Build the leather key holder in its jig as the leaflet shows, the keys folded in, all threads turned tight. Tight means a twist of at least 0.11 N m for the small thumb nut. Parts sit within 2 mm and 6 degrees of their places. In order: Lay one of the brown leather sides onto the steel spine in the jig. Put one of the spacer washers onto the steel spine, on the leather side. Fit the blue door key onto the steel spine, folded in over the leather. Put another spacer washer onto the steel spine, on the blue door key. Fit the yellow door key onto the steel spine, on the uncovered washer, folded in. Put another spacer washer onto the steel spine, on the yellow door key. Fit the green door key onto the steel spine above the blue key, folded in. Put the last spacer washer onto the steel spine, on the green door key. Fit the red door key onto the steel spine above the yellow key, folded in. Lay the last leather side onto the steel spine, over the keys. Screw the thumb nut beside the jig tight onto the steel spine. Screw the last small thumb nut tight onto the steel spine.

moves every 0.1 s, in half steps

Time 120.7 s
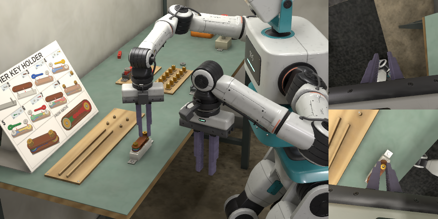C528 R475732633500600500600500506015e505658701 L518706542500600500414500551025e580669513

R500502500500610500500
R500502500500608500500
R502502501500608500500
R502502501500610500500
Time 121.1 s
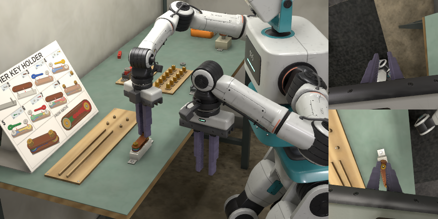C528 R475732633500600500564500423015e506655701 L518706542500600500414500551025e580669513

R500502500500608500500
R500502500500608500500
R500502500500610500500e507480493
R500502500500610500500
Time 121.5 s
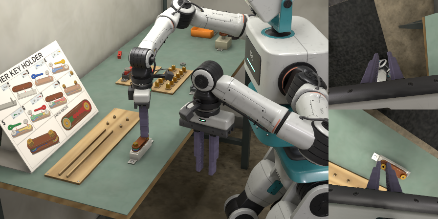C528 R475732633500600500486500401015e507652700 L518706542500600500414500551025e580669513

R500502500500608500500
R500502500500608500500
R501502498500608500500
R501502498500610500500
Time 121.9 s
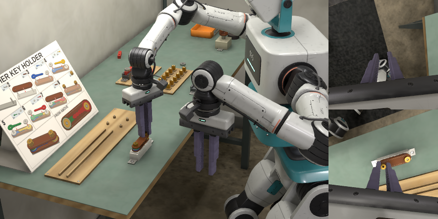C528 R475732633500600500418500443015e508648698 L518706542500600500414500551025e580669513

R500502500500602500500
R500502500500562500500
R500502500500522500500
hold
